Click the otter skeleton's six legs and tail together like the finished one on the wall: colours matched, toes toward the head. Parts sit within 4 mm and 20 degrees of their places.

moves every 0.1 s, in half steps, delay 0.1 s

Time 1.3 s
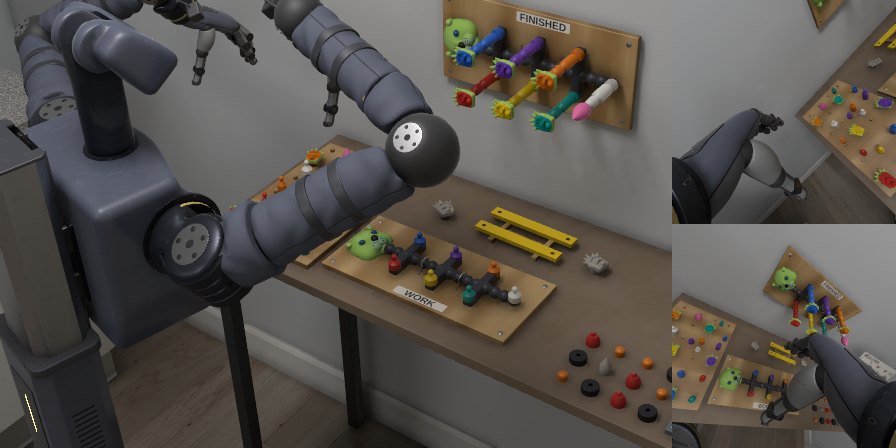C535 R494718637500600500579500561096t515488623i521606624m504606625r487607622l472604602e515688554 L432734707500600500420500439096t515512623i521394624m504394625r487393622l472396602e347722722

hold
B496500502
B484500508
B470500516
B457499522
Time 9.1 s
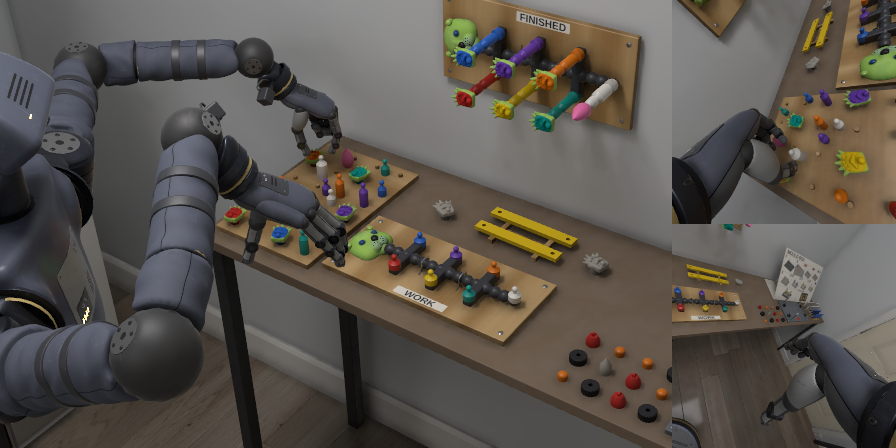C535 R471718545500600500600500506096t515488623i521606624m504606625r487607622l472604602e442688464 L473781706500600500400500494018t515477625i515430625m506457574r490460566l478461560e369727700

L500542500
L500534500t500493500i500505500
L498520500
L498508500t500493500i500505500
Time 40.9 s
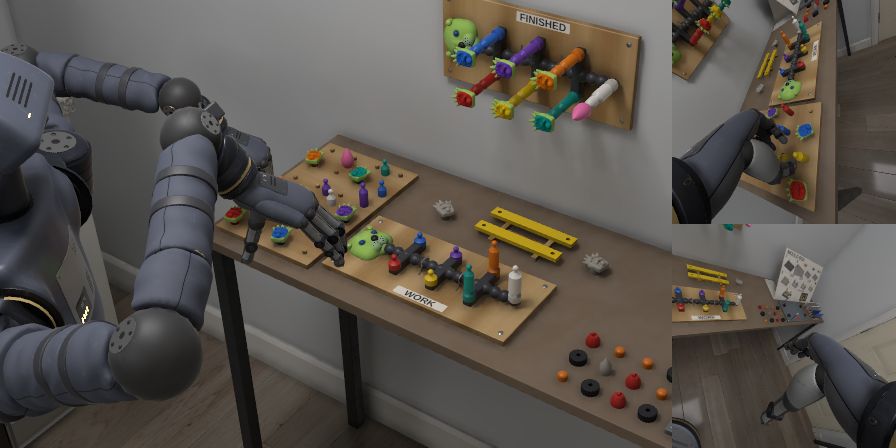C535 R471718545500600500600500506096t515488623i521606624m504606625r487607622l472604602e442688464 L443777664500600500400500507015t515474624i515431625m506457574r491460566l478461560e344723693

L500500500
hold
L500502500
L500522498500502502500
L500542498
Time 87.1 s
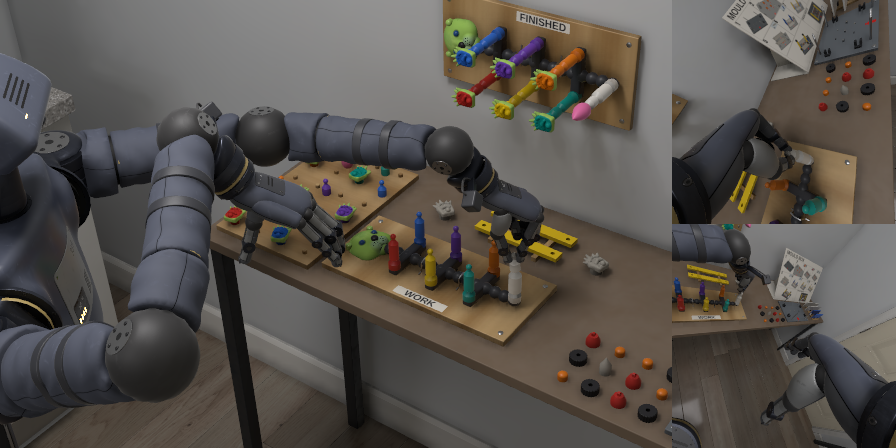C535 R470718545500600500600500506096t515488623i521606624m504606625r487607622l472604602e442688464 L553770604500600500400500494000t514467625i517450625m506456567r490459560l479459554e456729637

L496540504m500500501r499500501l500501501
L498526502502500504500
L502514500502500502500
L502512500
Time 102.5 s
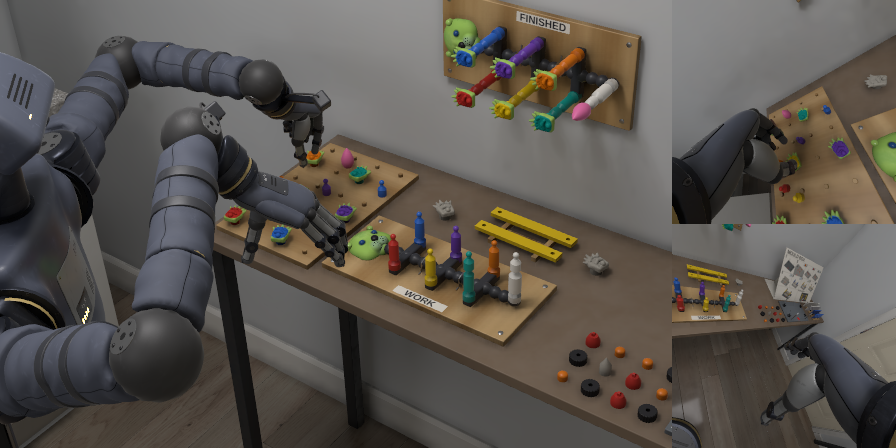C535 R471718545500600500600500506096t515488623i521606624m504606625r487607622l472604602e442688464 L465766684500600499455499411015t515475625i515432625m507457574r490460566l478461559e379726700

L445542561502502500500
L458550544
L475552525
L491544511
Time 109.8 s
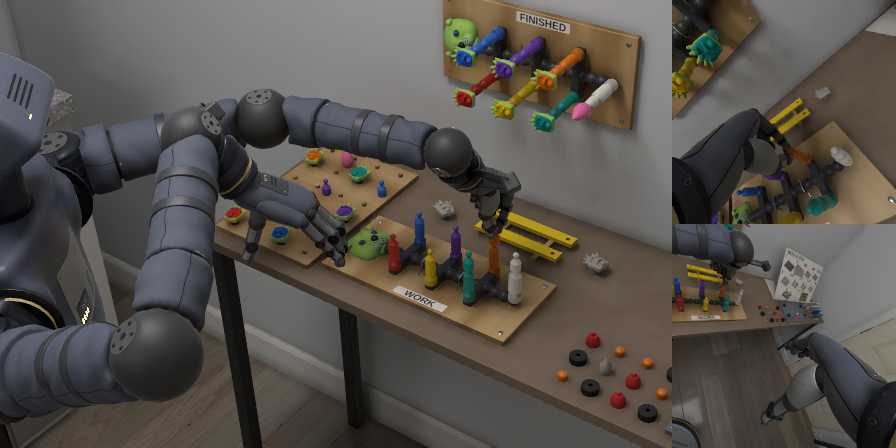C535 R471718545500600500600500506096t515488623i521606624m504606625r487607622l472604602e442688464 L546769621500600500434500425000t515461624i517444625m506456571r490459563l479461556e456721637

L500536502498500504500t503484494m500500497r500500497l500500498
L500544502498500506500
L500544502t502489496i501511496m500500497r500499497l500499498
Lt501494498i500505498
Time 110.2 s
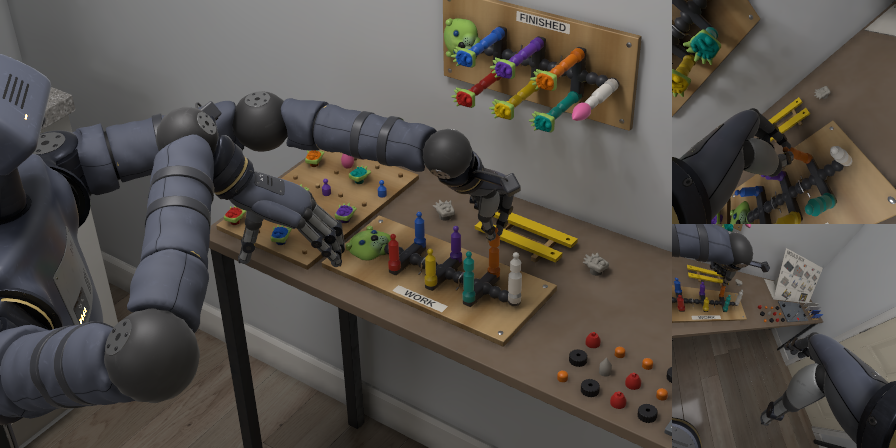C535 R470718544500600500600500506096t515488623i521606624m504606625r487607622l472604602e442688464 L546770621500600500434500425000t515461624i517445625m506456567r490459559l479460554e456722636

Lm500500499r500499500l500499500
Lm500500502r500500502l500500501
L500540502500500504500
L500524502500500502500
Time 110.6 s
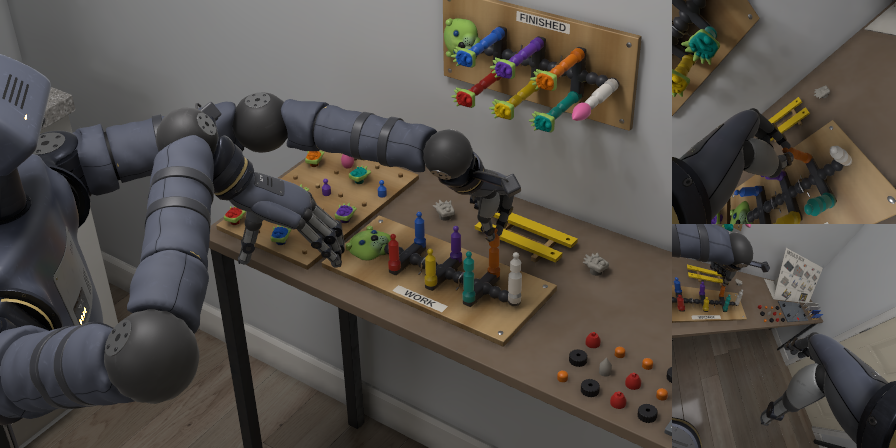C535 R470718544500600500600500506096t515488623i521606624m504606625r487607622l472604602e442688464 L546770621500600500434500425000t514462624i517444624m506456566r490459559l478459553e456723636

L500508500500500500500t501495499i500504499l500500501
L500506500t500498500i500502500
L500504500t500501500i500499500m500500499r500500499l500500499
Lt500502500i500498500l500500499
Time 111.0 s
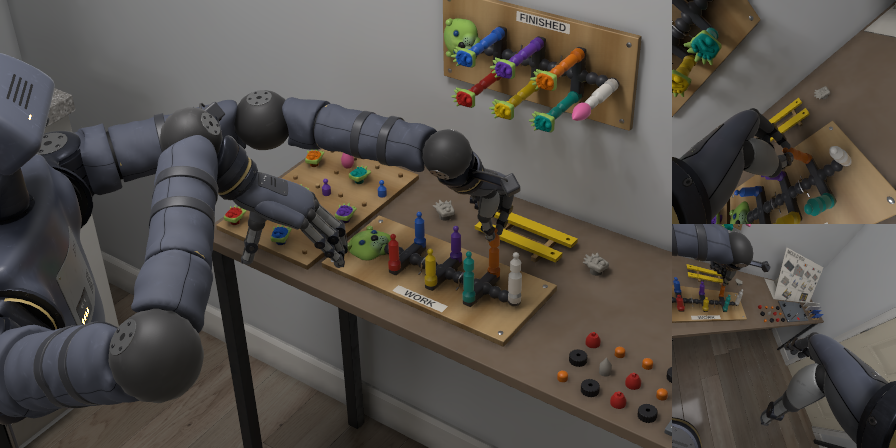C535 R471718545500600500600500506096t515488623i521606624m504606625r487607622l472604602e442688464 L546770621500600500434500425000t514463624i517444625m506456567r490459560l478460554e456722638

L500504500t500503500i500496500
L500502502t501504500i500495500
L500498500t501511500i499489501m500501503r500500502l501501502
L500488500t501509500i499491501m500502504r500501504l501502503
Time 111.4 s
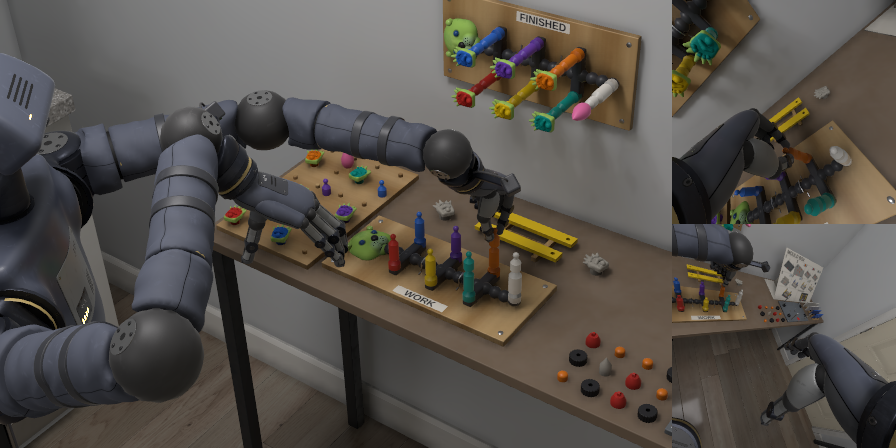C535 R471718545500600500600500506096t515488623i521606624m504606625r487607622l472604602e442688464 L546770621500600500434500425003t514466624i517440624m506456567r490459559l478460553e456722637

L496476502500502500500m500501504r500501504l501502503
L479474511500510500500i499498500m500501503r500500504l501501503e486480543
L459480522500518500500m500500502r500500502l500500502e472476578
L438486538500526500500m500500502r500500502
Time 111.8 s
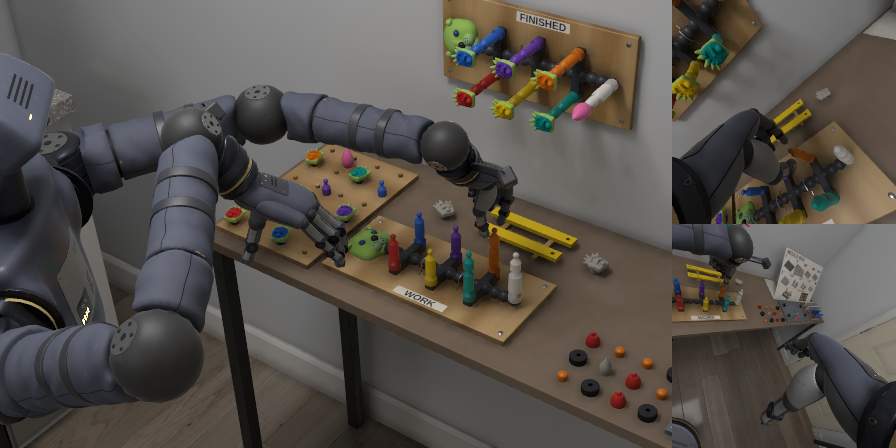C535 R471718544500600500600500506096t515488623i521606624m504606625r487607622l472604602e442688464 L543766623500600500430500428014t515474624i516432625m506458571r490460564l479462557e453718646

L422490544500532500500m500499502r500500502l500500501
L414494547500534500500l500500501
L412494547498536500500
L412496547498536500500m500499501l500499501
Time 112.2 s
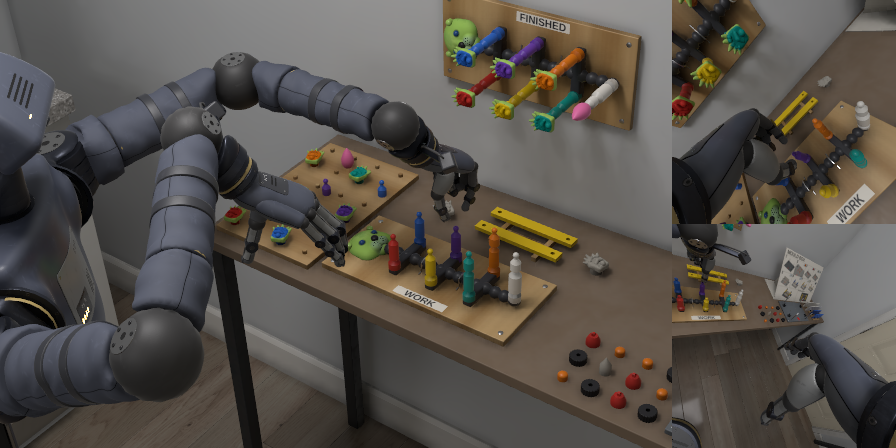C535 R471718545500600500600500506096t515488623i521606624m504606625r487607622l472604602e442688464 L526764632500600501415501447015t515475624i515431625m506457573r490460566l479462559e438718671

L411498549500536502500e409504587
L411500549500536502500e404504577
L413500549500534502500
L413500549500534502500
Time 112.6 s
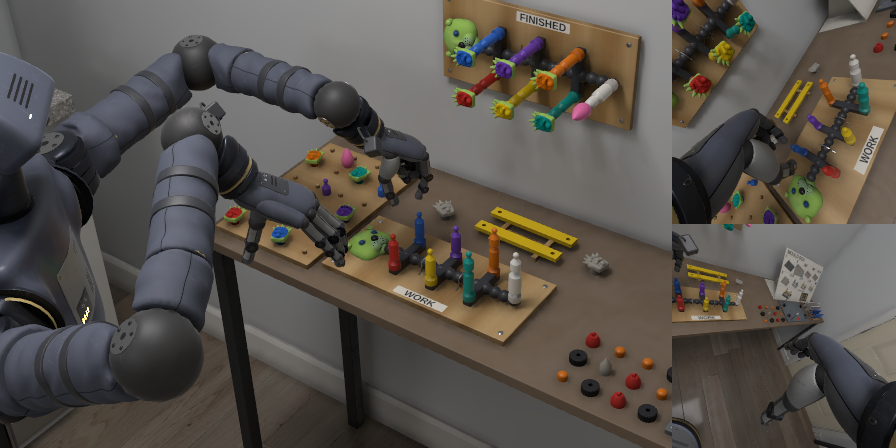C535 R471718545500600500600500506096t515488623i521606624m504606625r487607622l472604602e442688464 L506764643500600501404500472016t515475624i515431625m506456574r490460566l479461560e417720689

L413498549500536500500
L413498549498536500500
L413500549498534502500
L413500549500534502500
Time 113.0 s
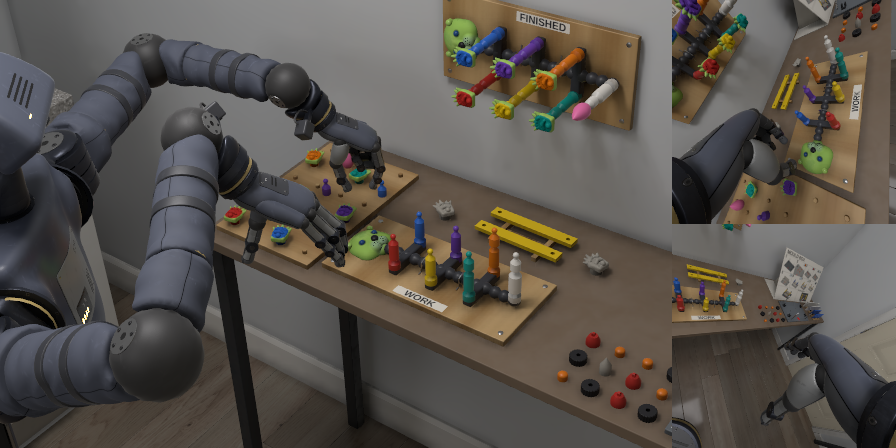C535 R471718545500600500600500506096t515488623i521606624m504606625r487607622l472604602e442688464 L487764653500600500400500498016t515475624i515431625m506456574r490460566l479461560e392724698

L413502549500536500500
L413506549500536500500
L413510549500536502500
L414522547500536502500e405522489
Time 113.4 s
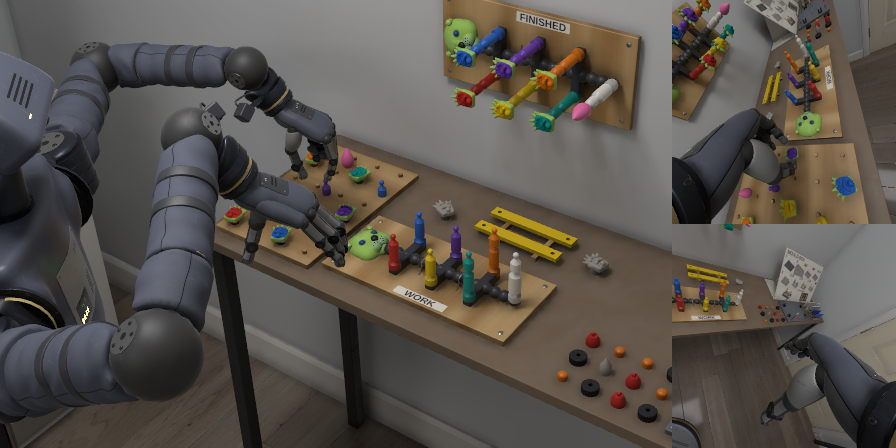C535 R471718545500600500600500506096t515488623i521606624m504606625r487607622l472604602e442688464 L470764663501600500402501521016t515475624i515431625m506456574r490460566l479461560e373727700

L420532545500534502500e415526485
L436542536500532500500
L455550527500530500500
L475552515502522502500
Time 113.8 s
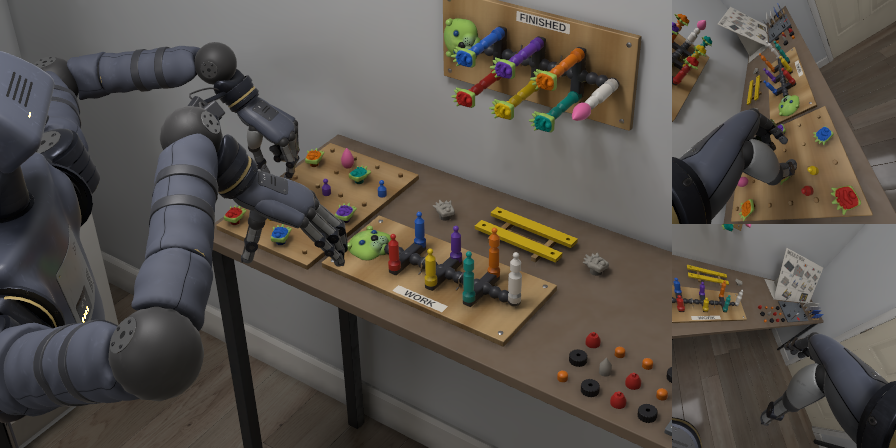C535 R471718545500600500600500506096t515488623i521606624m504606625r487607622l472604602e442687464 L453771672501600500411501545016t515475624i515431625m506456574r490460566l479461560e355732697

L490540507502514502500
L496524502500508502500
hold
hold
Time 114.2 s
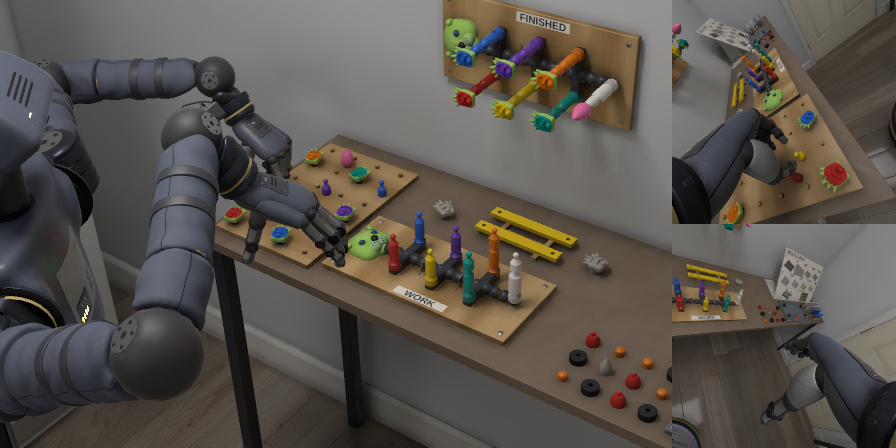C535 R471718545500600500600500506096t515488623i521606624m504606625r487607622l472604602e442687464 L449780674499600500417499556016t515475624i515431625m506456574r490460566l479461560e352732696

hold
hold
hold
L502498500
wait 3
L500522500500500498500
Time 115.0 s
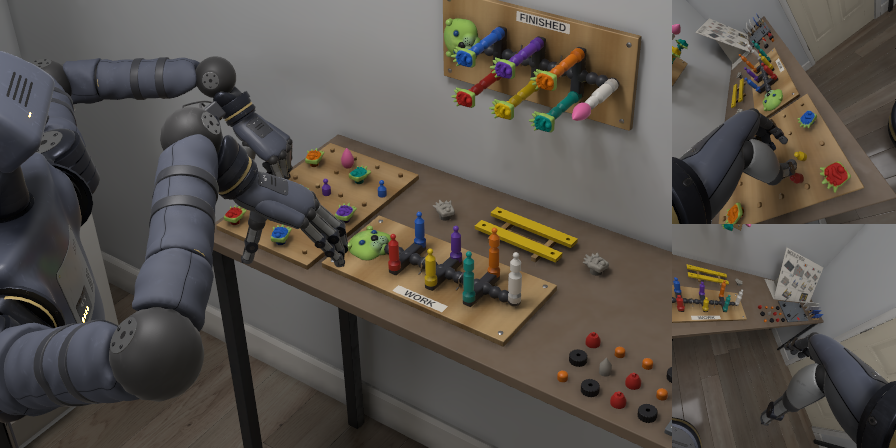C535 R471718545500600500600500506096t515488623i521606624m504606625r487607622l472604602e442687464 L450779674499600500417499556016t515475624i515431625m506456574r490460566l479461560e353732696

L500544500
L498550500
L500544500t500497500i500504500
L500530500t500496500
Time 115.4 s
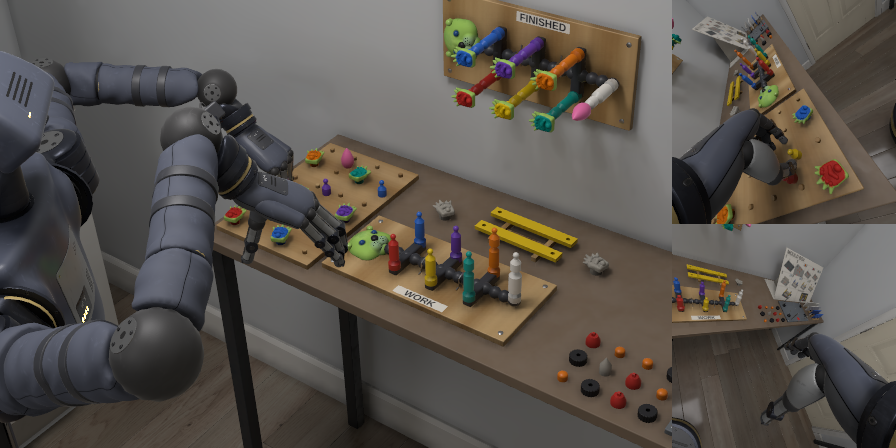C535 R471718545500600500600500506096t515488623i521606624m504606625r487607622l472604602e442687464 L449787674500600500417500556016t515475624i515431625m506456574r490460566l479461560e353732696

L500514500i500505500
Lt500497500i500505500
L500500498t500497500i500505500
Lt500497500i500505500
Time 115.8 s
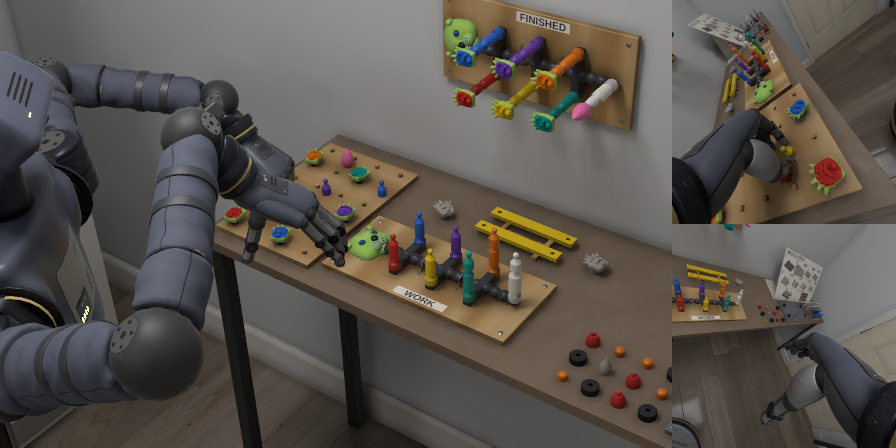C535 R471718545500600500600500506096t515488623i521606624m504606625r487607622l472604602e442687464 L450791674500600500417500556008t515470624i515437625m506456574r490460566l479461560e353732697

L500498500t500497500i501505500
L500486500t500499500i500502499
L500472500t501494498i501507497m500500499r500500498l500500499
L502454496t501489497i502510496m500500497r500500497l501500497
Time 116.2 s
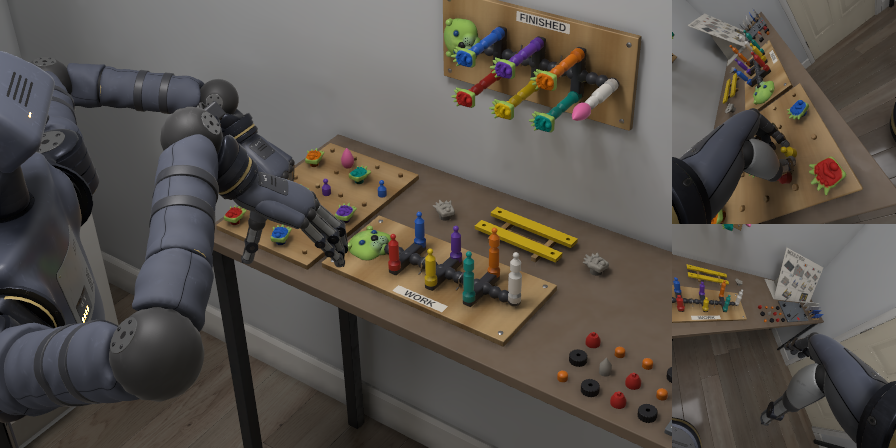C535 R471718545500600500600500506096t515488623i521606624m504606625r487607622l472604602e442687464 L450789674500600500417500556006t515470624i516440626m506456574r490460566l479461560e353732697

L508438492t501488496i502511496
L523426481t501488497m500500497r500500497e524504507
L540422468m500500497r500500497l501500498
L558432455500500500500t501491497i501509497m500500497l500500498
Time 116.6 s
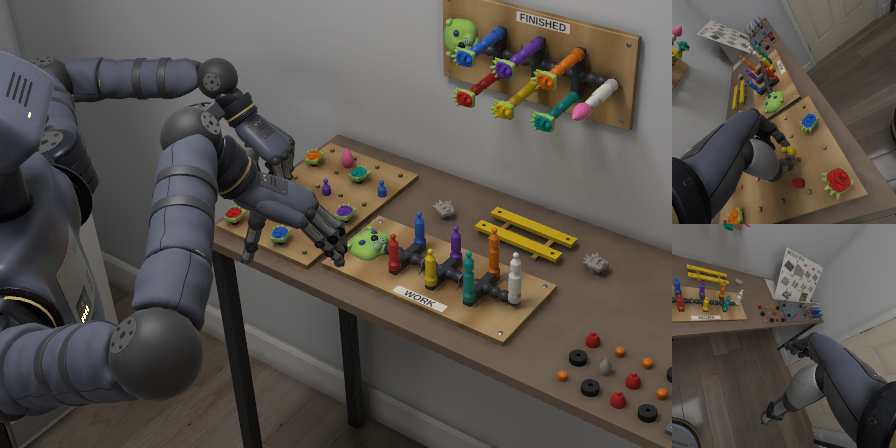C535 R471718545500600500600500506096t515488623i521606624m504606625r487607622l472604602e442688464 L452777672500600500417500556004t515468624i516441625m506456571r491460563l479461557e355732697

L571450442t500495499i500505499m500500497r500500497l500500498
L579466436m500500497l500500498
L582480433m500500497r499499498l500499498
L584490431t501495499m500500497
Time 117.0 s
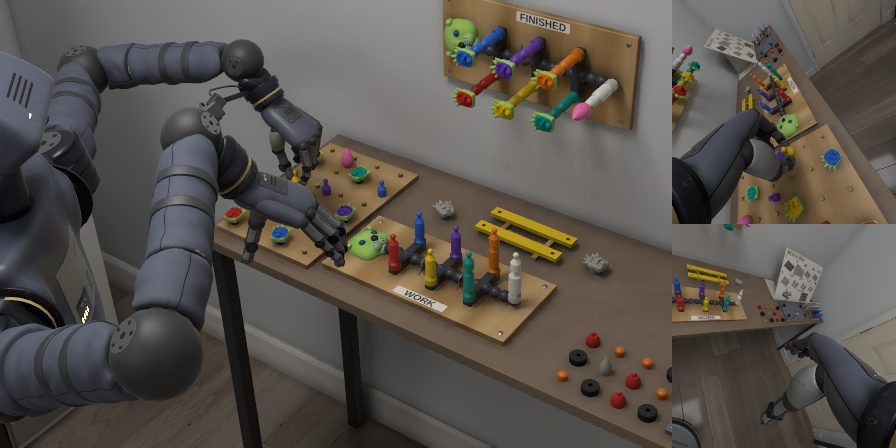C535 R471718545500600500600500506096t515488623i521606624m504606625r487607622l472604602e442688464 L469765658500600500417500556005t515469624i516441625m507456567r491460559l479461554e379726700

L584496431t501494498i501506498
L582500431500500498500t501492498i501507498r500499499l500499499
L582500429t501491497i501508497m500499498r500499498
L584500431498500498500t501489497i502510497l500499498e598482464
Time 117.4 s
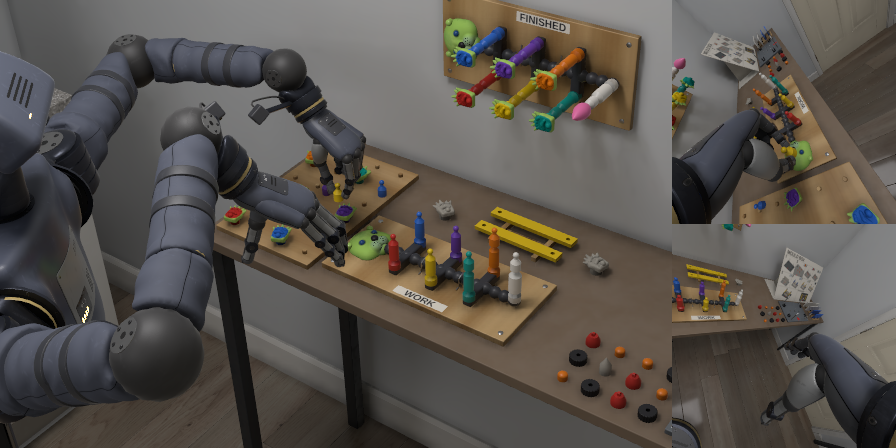C535 R471718545500600500600500506096t515488623i521606624m504606625r487607622l472604602e442688464 L488764643500600500417500556005t515468624i516441625m507456565r490459558l478459553e402722696

L584500431t501488496i502511496r500499498e592478459
L584500431t501487496i502512496
L582504433r500499499
L573506440i502513495
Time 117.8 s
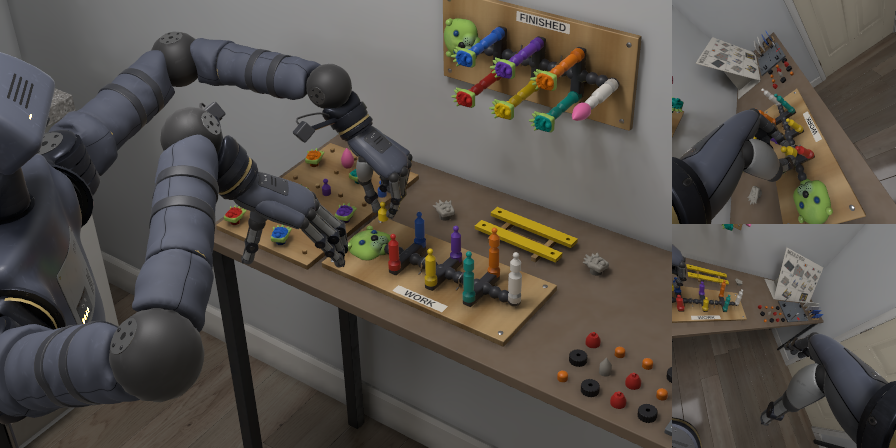C535 R471718545500600500600500506096t515488623i521606624m504606625r487607622l472604602e442688464 L504764630500600499417501556005t515468624i516441625m507455563r490458556l478458551e418719688

L561510450
L544516465
L527522478
L512514491t502489497i502511497m500500499
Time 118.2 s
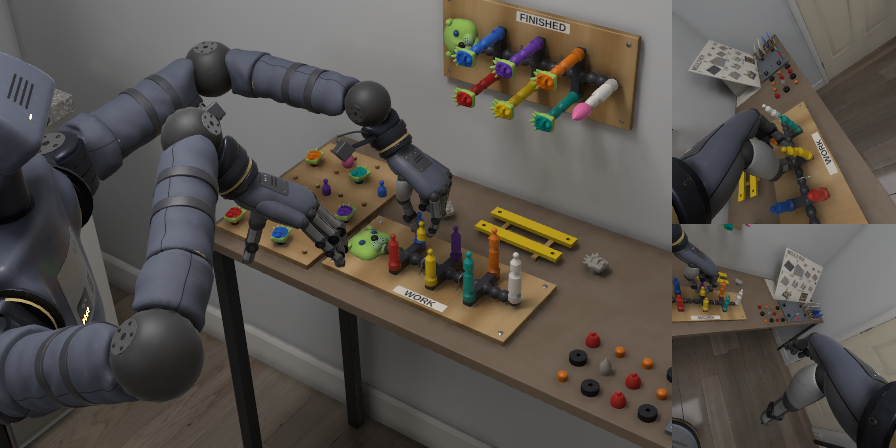C535 R471718545500600500600500506096t515488623i521606624m504606625r487607622l472604602e442688464 L518767619500600499417501556004t515468624i516441625m507455563r490457556l478458551e432720678

L502504500500500498500t501493498i501506498
Lt501495499i501505499m500501500
Lm500501502r500500501l501500501
L500500500
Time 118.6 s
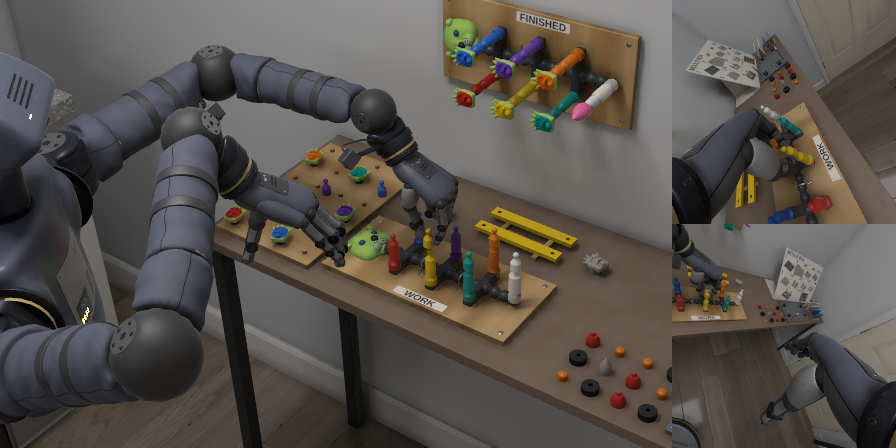C535 R471718545500600500600500506096t515488623i521606624m504606625r487607622l472604602e442688464 L519768618501600499417501556005t515468624i516441625m507455563r490457556l478458551e433720677

hold
L500504500500500498500t501493499i501507498
L502510502498500496500t501493498i501508497
L502514504t501492498
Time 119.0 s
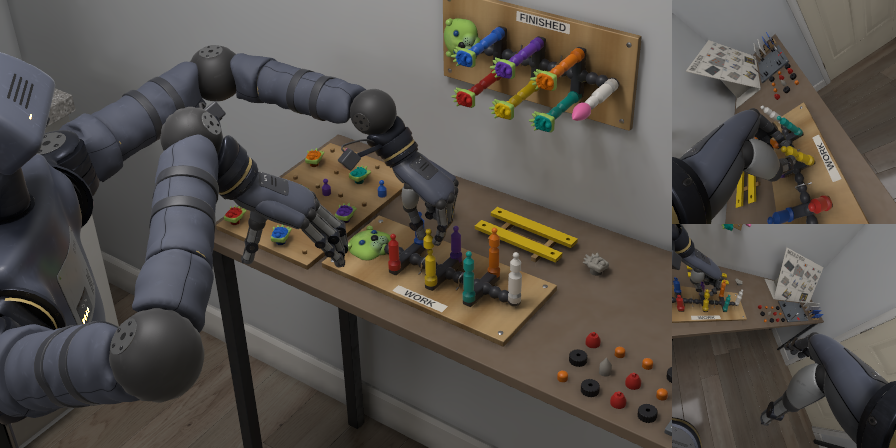C535 R471718545500600500600500506096t515488623i521606624m504606625r487607622l472604602e442688464 L520769618502600499417502556005t516468624i516441626m507456564r490457557l479458552e433721677

L502516502i501508498m500500499
L500514500t500496499i500504499
Lt500500501i500500501m500500501
L500502500t500502500i500498500m500500501
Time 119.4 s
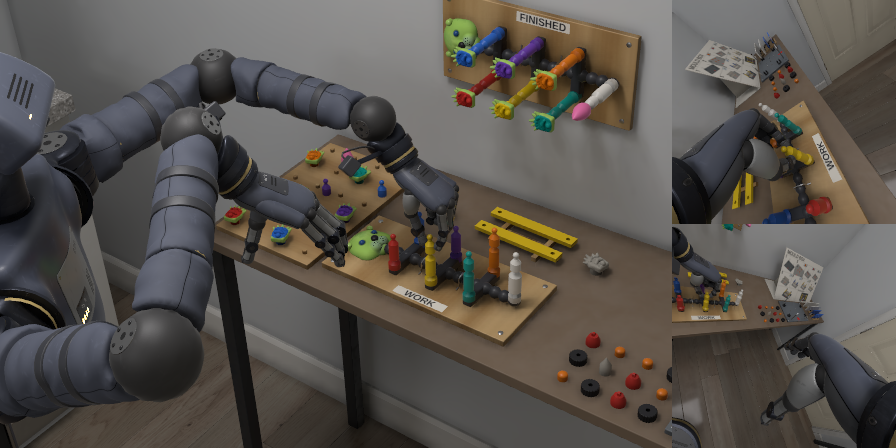C535 R471718545500600500600500506096t515488623i521606624m504606625r487607622l472604602e442688464 L520772618503600498417503556005t516468624i516441626m507456564r490457557l479458552e433723677

Lt500503500i500497500
L500496498502500502500t500504499i500497499
L498482498502500504500t500503500
L498478498502500506500t500495500i500505500m499501510r500502509l500503508e504482494
